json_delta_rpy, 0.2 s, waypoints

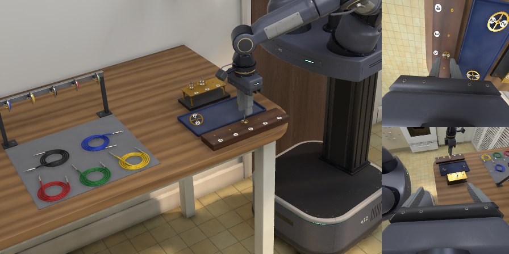R 369 -290 309, 27 77 -58, 95 -29 5, 110. L 563 142 76, -1 0 -100, -12 -99 0, 24. Camera 1599 1225 946, -52 -68 -53, -77 63 -6

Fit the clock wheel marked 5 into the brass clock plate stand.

{"right": {"position": {"x": 0.0, "y": -0.5, "z": -0.3}, "rotation": {"roll": 0.0, "pitch": -0.1, "yaw": 0.0}}, "left": {"position": {"x": -0.2, "y": 0.6, "z": -19.7}, "rotation": {"roll": 0.0, "pitch": -0.5, "yaw": 0.0}}}
